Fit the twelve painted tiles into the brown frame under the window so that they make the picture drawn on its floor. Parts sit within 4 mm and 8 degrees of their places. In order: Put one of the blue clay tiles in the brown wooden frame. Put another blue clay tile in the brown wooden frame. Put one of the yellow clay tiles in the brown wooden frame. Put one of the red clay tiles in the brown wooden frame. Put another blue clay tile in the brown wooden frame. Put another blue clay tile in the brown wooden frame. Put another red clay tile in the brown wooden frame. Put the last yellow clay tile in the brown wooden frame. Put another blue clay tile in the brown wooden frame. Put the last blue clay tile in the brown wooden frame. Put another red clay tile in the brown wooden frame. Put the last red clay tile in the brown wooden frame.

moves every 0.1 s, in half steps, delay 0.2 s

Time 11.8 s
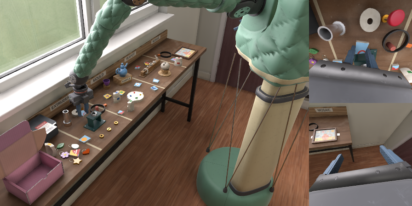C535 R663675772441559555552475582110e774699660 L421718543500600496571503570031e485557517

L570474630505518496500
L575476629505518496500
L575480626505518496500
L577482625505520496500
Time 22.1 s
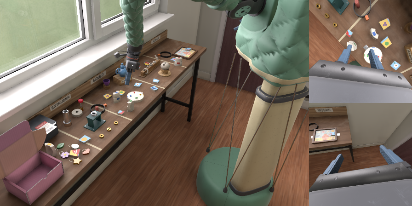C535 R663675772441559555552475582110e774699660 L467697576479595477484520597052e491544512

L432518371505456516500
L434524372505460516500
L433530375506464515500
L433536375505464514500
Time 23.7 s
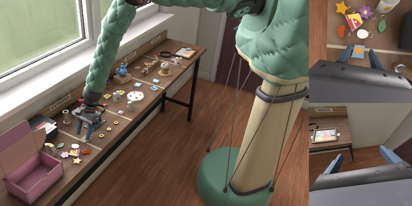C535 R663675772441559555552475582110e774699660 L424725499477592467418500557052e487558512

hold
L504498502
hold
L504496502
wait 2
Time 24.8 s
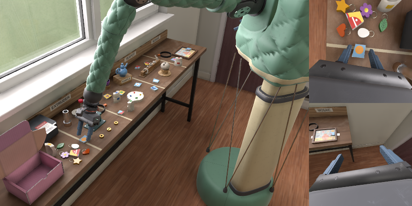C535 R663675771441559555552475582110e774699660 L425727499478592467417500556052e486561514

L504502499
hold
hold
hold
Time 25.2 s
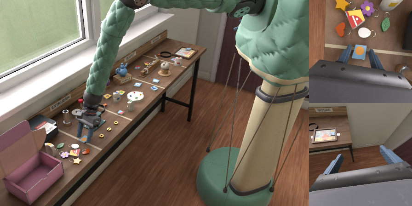C535 R663675771441559555552475582110e774699660 L425729499478592467417500556052e485562514

L502496499500500500481
hold
hold
hold
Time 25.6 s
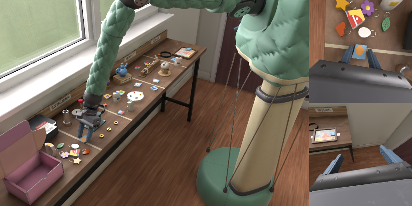C535 R663675771441559555552475582110e774699660 L425729499478592466417500556037e485562514

hold
L504496499501500502495
hold
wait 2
L502492499
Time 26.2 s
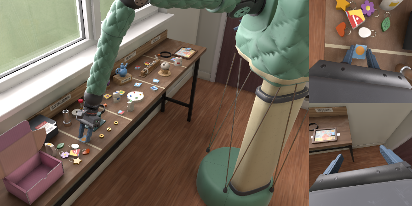C535 R663675771441559555552475582110e774699660 L425729499477592467417500556037e485561514

L504484502
L521476514498502501500
L542472529498504501500e520476477
L562468546498506501500
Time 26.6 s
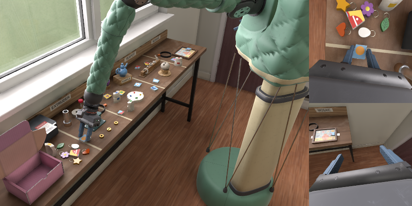C535 R663675771441559555552475582110e774699660 L426727500477591467417500556037e487559513

L575466563501508502500
L580464580500510500500
L583464593498512501500
L582468606497514500500
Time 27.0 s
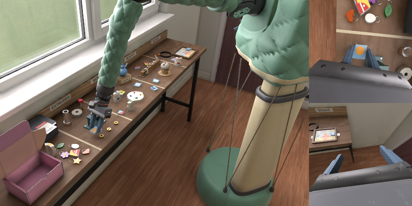C535 R663675771441559555552475582110e774699660 L439721510474591467420499560037e491554507

L579470611499514498500
L579470621499516496500
L574470622499518496500
L573474623500518497500
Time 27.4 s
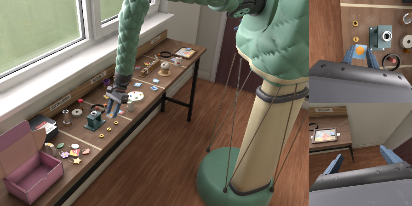C535 R663675772441559555552475582110e774699660 L458713537471591469428501569037e495550504

L572476629500520497500
L568480629499522496500
L566482631501522494500
L565484629502522496500
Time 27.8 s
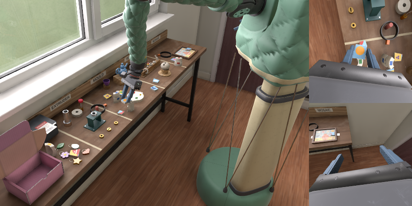C535 R663675771441559555552475582110e774699660 L473709564469591473439503579037e491554508

L566484633502524496500
L564486635502524496500
L562488631504524495500
L560488633505526496500
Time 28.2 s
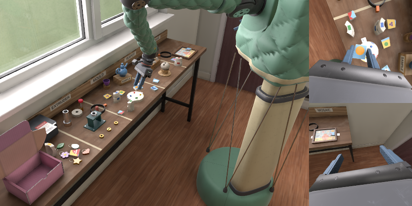C535 R663675772441559555552475582110e774699660 L485706589469592478452504588037e485563514

L560488635503526498500
L560490635503526498500
L560490635503526498500
L560490635503528498500
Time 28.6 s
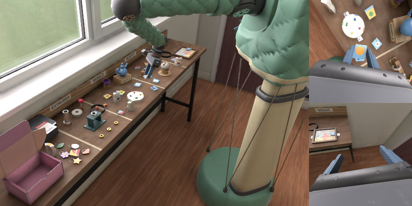C535 R663675772441559555552475582110e774699660 L499704621468594487471503596037e474583533

L561492637504528499500
L560494635507526500500e478578617
L561496637506526501500
L558496639506528501500
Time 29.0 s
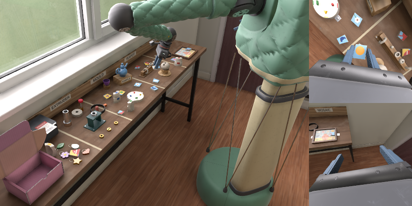C535 R663675772441559555552475582110e774699660 L512703650467594496491501600037e468601554

L559502638504528499500
L558504637506526501500
L559506634506524501500e512560629
L560510633507524502500e519552631
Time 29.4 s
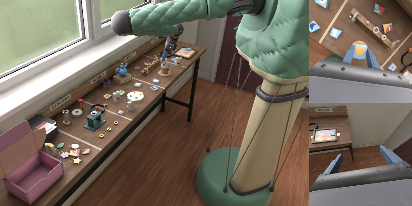C535 R663675772441559555552475582110e774699660 L523704676468594504509498600037e468612575

L560514635507526502500e527550632
L557516632505524504500e534546627
L558520637505522504500e540544630
L559522634505522504500e548538629
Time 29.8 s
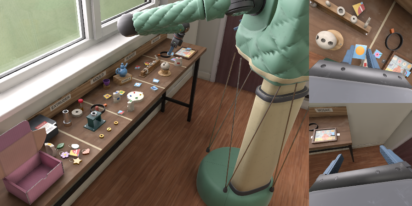C535 R663675772441559555552475582110e774699660 L537707709468593515529495596037e474626608

L556524631502520503500
L556524631502518503500
L556526631501518504500
L555526629501516504500
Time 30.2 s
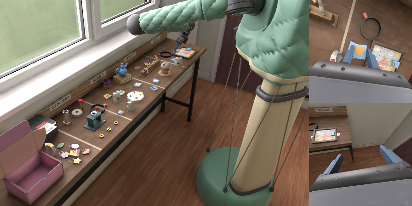C535 R663675772441559555552475582110e774699660 L549713737468592521542494590037e485634634

L550524623499512506500e574518612
L546522611499510506500e574512605
L541520597499510506500e572512589
L529518575500508503500e561512567
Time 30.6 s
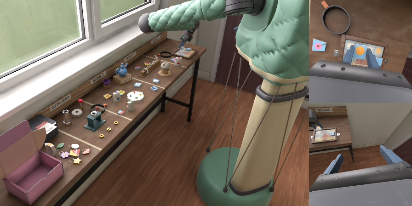C535 R663675772441559555552475582110e774699659 L561719764467592523551497586037e500638657

L521512554500504503500
L509506528
L505502514500502500500
hold
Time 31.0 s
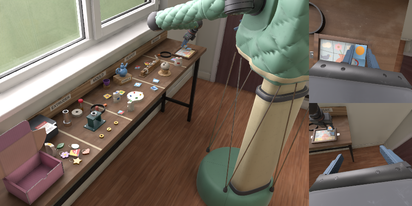C535 R663675772441559555552475582110e774699659 L566722776465591523554499584037e508639667

L499498498
hold
hold
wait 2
L496496495
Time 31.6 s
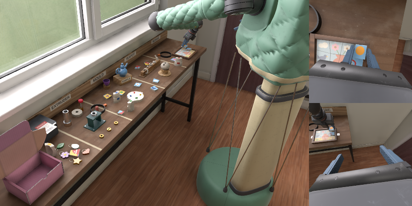C535 R663675772441559555552475582110e774699659 L566722778466591523555499583036e510640668

L495496494
hold
hold
hold
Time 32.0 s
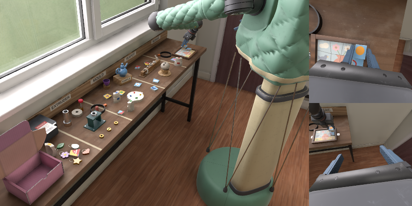C535 R663675772441559555552475582110e774699659 L566722777466591523555499583036e510639668

L502502499
L503506498499500498500
L502510496
L499510498
L499512498
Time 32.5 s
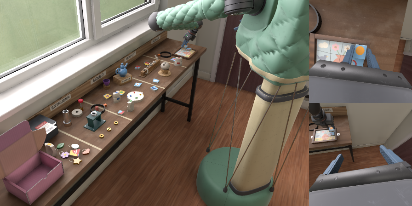C535 R663675772440559555552475582110e774699659 L566723777466591523555500583036e510640668

L499512498
L500508497
L500504497
hold
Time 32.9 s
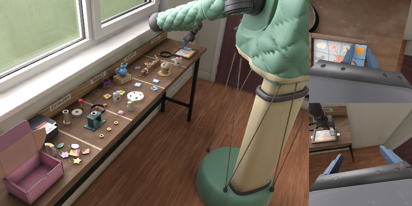C535 R663675772441559555552475582110e774699659 L566727777466591522555500584037e511642668

hold
L499498498
hold
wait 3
L500496497
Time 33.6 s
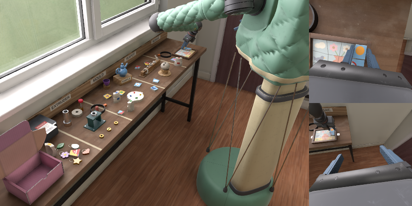C535 R663675772441559555552475582110e774699659 L566727777466591523555500583036e511642668

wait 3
L499496498500500500510
L498496497500500500507
hold
hold
L500494497
L500488497
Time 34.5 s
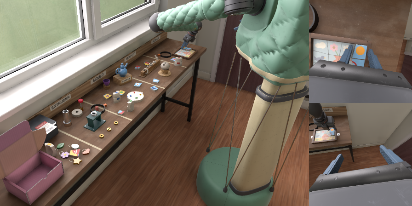C535 R663675772441559555552475582110e774699659 L566727777466591522555500583046e511642668

L495480486502500499507
L483476468
L467474447503502498500
L460474430505502496500
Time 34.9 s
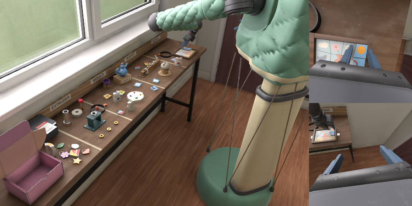C535 R663675772440559555552476582110e774699659 L565724776467591523555499583043e510641667

L452476416
L448478409503502498500e439482423
L443480405503502498500e438478414
L442482403503502498500e442476413
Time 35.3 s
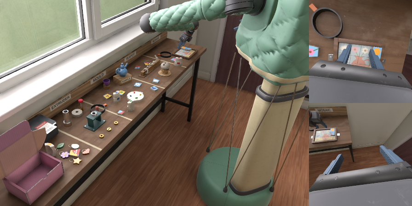C535 R663675772440559555552475582110e774699659 L555719758469591526556495582053e494637649

L442484401502502499500
L441486402500502500500
L442486403500502500500
L441486402500502500500e459468406
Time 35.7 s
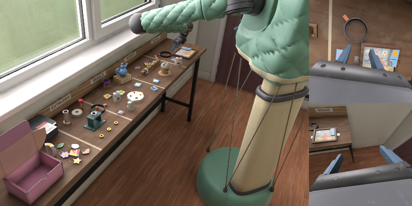C535 R663675772440559555552475582110e774699659 L544716740470591528558493582053e484633634

L440488400e462464403
L440488405497502500500e469466406
L438490401e472462403
L440490405498502501500e476458405
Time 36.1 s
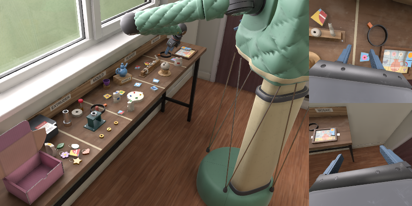C535 R663675771441559555552475582110e774699659 L529713717471591528559494581053e472624606

L439490403498502501500
L440492405498502501500
L439492406497502502500
L438494404
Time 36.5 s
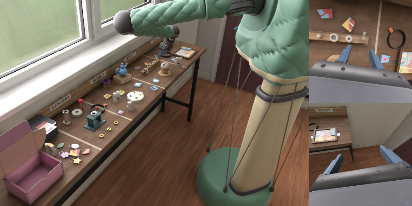C535 R663675771441559555552475582110e774699660 L517712700471591528560495580053e468617590

L439494406498502501500
L438496404498502501500
L436496405497502502500
L436498408497502502500
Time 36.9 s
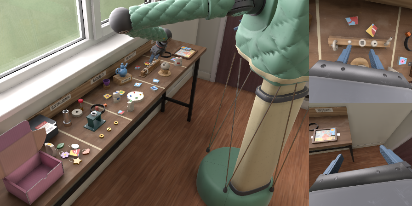C535 R663675771441559555552475582110e774699660 L504711680470591527561496579053e467607568

L436500405
L434502407497502502500
L434506407
L433508408497502502500
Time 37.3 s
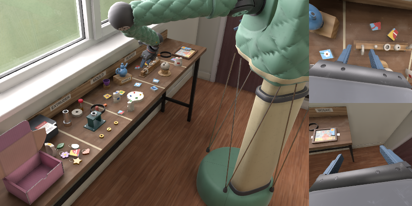C535 R663675771441559555552475582110e774699660 L487712658469592526562499578053e470592544

L434510407497502502500
L434512407497502502500
L434514409497502502500e519470453
L435514411
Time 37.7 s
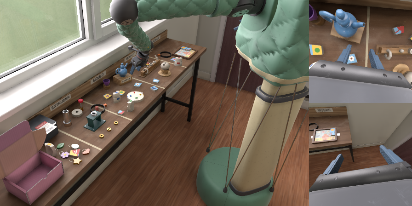C535 R663675771441559555552475582110e774699660 L474714640468592524564501577053e474584533

L435514414498502501500
L434516409498504501500
L432518411
L435516414503502500500
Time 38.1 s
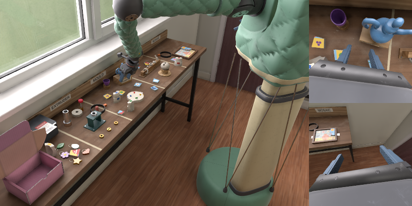C535 R663675771441559555552475582110e774699660 L460718622468592523565503576053e478577523

L438514419504502499500
L445512427503502498500
L455510437502502499500
L465508454
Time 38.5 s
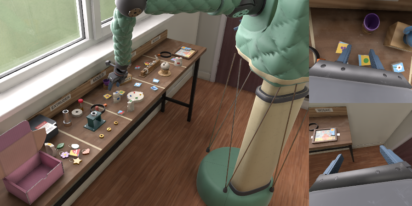C535 R663675771441559555552475582110e774699660 L445722604469591526566501575053e482571518

L476504468
L490500483502500499500
L497498492
hold
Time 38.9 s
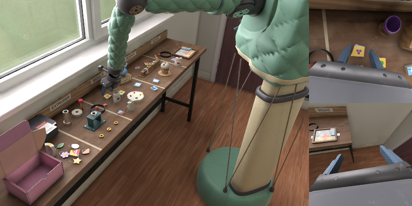C535 R663675771441559555552475582110e774699660 L438724595470591527567500574053e482569517

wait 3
L504496499
L506496501
L506496501
hold
hold
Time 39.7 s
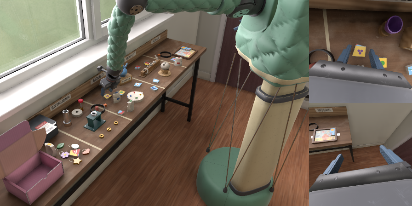C535 R663675771441559555552475582110e774699660 L438725595470591527567500574053e482568517

L502506499
L502514499500502503500
L502518499
L502516499
